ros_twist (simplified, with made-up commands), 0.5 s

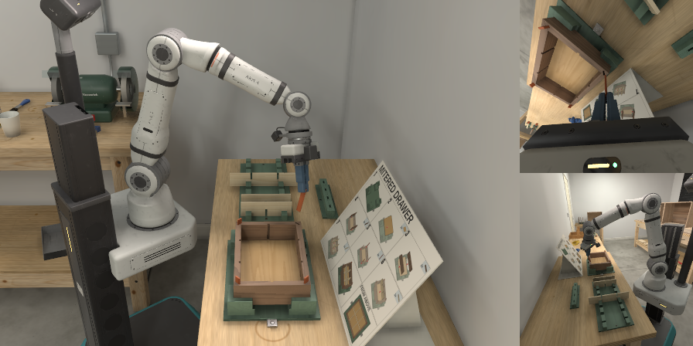R 310 -427 1027, -17 -36 -92, 97 12 -23, 3. Camera -509 -1266 1717, 55 68 -48, 78 -62 1

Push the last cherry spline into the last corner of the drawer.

twist: {linear: {x: -0.014, y: -0.009, z: -0.041}, angular: {x: 0.01, y: 0.01, z: 0.03}}
gripper: {position: 0.000}
